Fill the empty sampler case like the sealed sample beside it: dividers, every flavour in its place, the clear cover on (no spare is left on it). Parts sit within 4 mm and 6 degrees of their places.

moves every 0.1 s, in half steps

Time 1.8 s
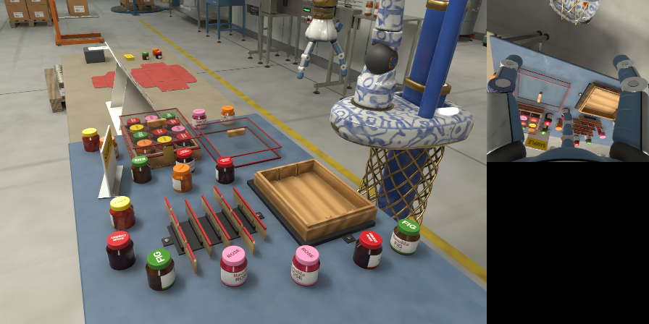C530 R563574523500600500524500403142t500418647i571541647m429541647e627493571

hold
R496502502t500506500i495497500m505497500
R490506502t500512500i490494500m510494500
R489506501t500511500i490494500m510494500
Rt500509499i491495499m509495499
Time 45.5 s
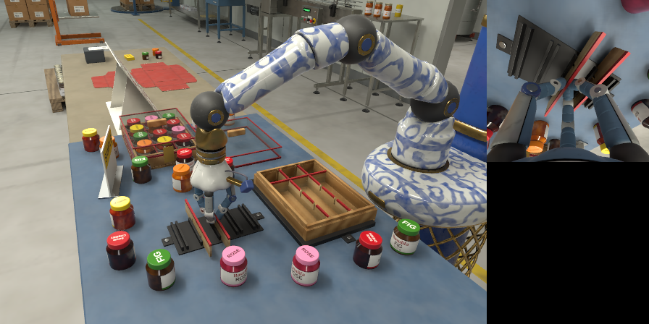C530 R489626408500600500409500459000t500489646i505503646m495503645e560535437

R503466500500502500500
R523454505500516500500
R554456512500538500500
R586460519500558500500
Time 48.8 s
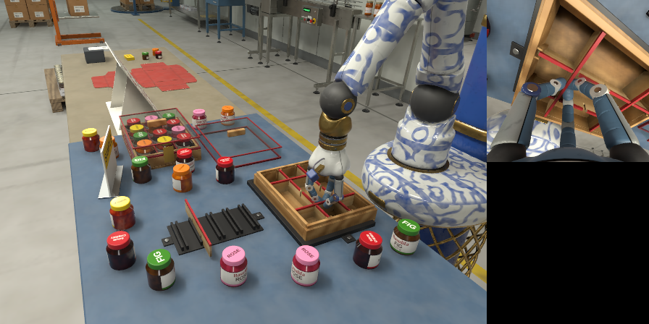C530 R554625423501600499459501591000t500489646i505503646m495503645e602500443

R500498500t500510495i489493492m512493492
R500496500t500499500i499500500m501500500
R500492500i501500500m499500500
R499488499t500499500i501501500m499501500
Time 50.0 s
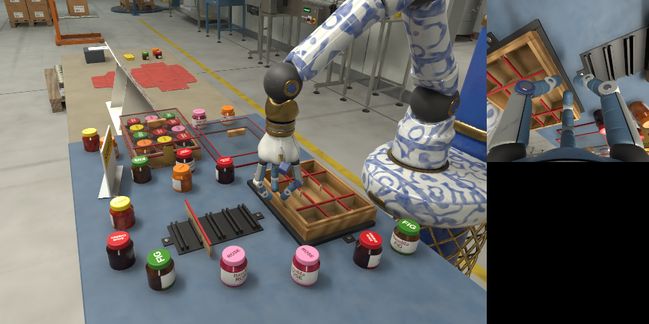C530 R521613414501600501410501543022t500481647i516510647m484509646e588508440

R380492472499428501500
R381492470500428503500
R380492472499426504500
R381496473497428503500
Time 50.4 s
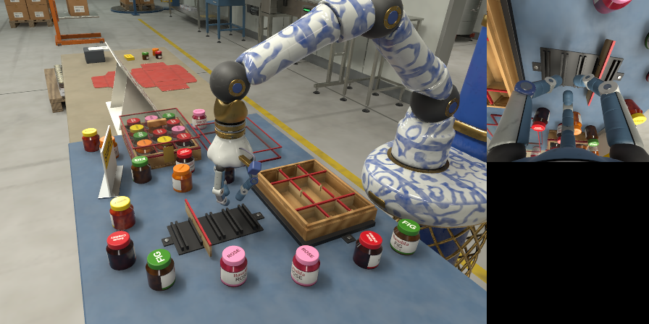C530 R495611408500600501400500491022t500481647i516509647m484509647e570522438

R391502474499434501500
R408510476499444501500
R444524484499466501500
R478536494
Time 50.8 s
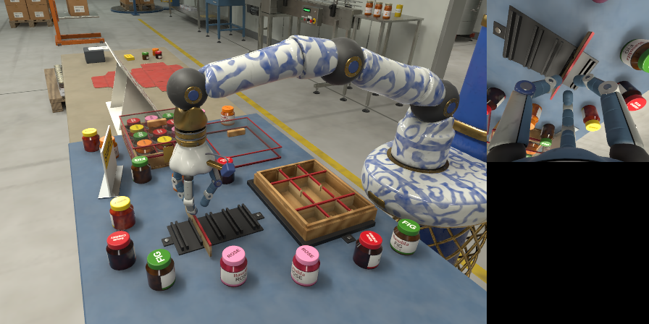C530 R480615404500600500409500459022t500481647i516509647m484509647e555546436

R497530497
R500516500500500503500
R500506500
hold
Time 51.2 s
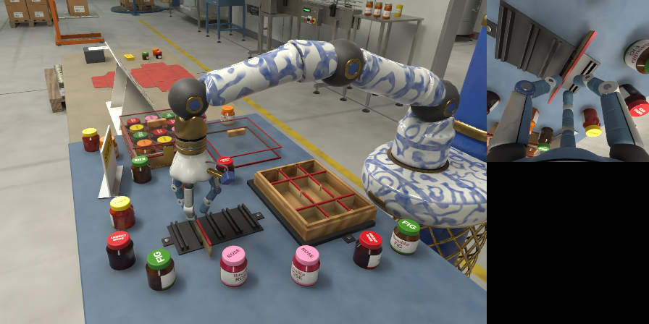C530 R479618404499600500409499459022t500481647i516509647m484509647e555547436

hold
hold
R500514500
R499530501
R499534501
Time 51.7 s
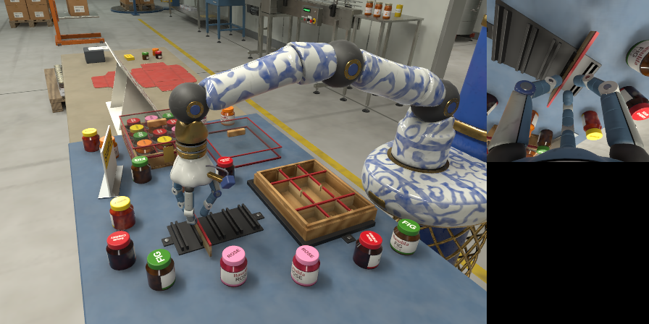C530 R479620404499600500409499459022t500481647i516509647m484509647e554548435

R500526500
R500518500
R500510500
R500504500
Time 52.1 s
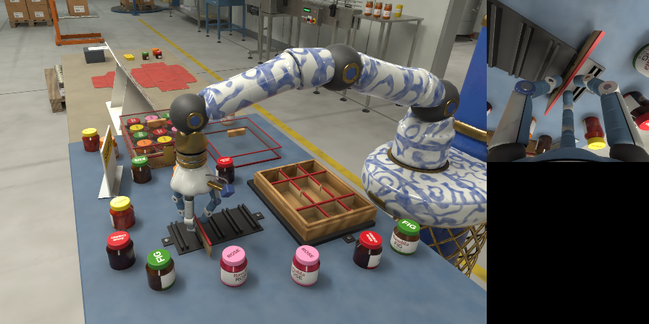C530 R479626404499600500409499459022t500481647i516509647m484509647e554549435

hold
hold
Rt500503500i497499500m502499500
Rt500506500i496498500m504497500
Ri496497500
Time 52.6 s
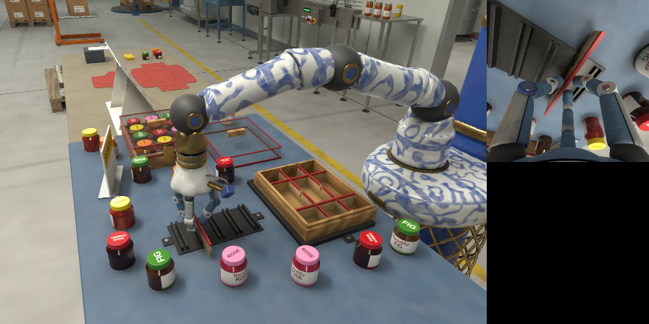C530 R479626404499600500409499459016t500485647i514508647m486508647e554549435

Rt500506500i496497500m504497500
Rt500506500i495497500m505498500
Rt500506500i495498500m505498500
Rt500500499i495497500m505497500
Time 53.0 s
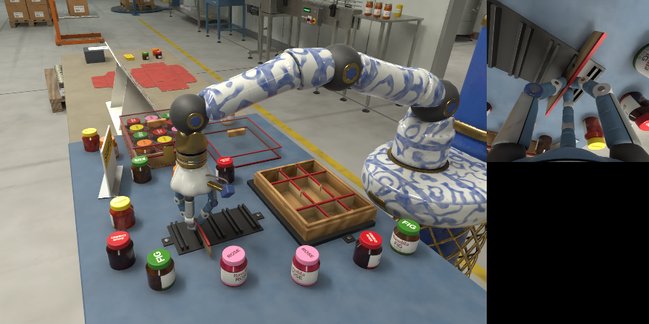C530 R479626404499600500409499459007t500489648i510507647m490507647e554549435

Ri494496499m500499499
Ri494496499
Rt500512496i492494495m509494495
Rt500519492i486491489m518489489
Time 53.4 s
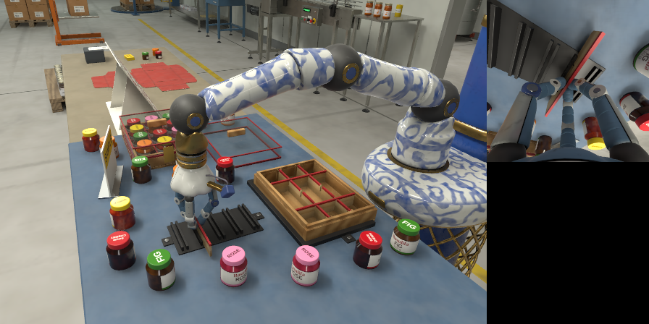C530 R479626404499600500409499459004t500488647i505504647m491505646e554549435

Rt500524487i480487482m524486482
R500496500i480485482m521486483
R501474501500498500500t500521487i480485483m521486483
R512454505500492500500t500520488i479486483
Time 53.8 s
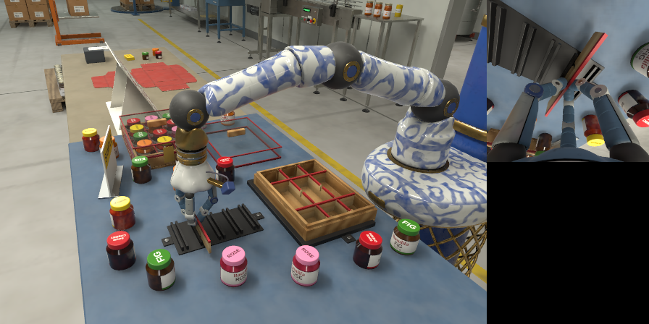C530 R479624404499600500409499458000t500491647i505505646m494505645e554548435

R545450519500472500500i479486482
R579458535500450500500
R603466545499436499500
R611474547500430497500
